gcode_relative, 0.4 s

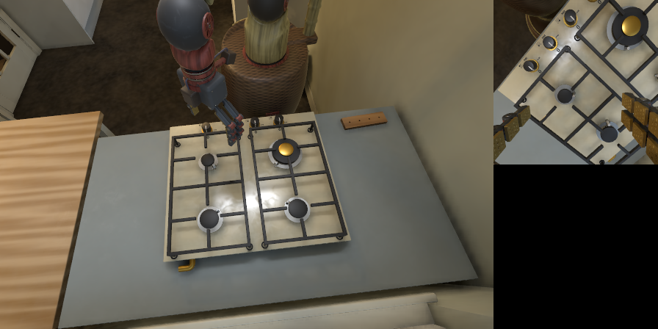R 423 -231 256, 0 0 -100, 76 65 0, 132. Base. Camera 781 -193 747, -42 5 -91, 18 98 -4

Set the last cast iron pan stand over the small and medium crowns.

M2
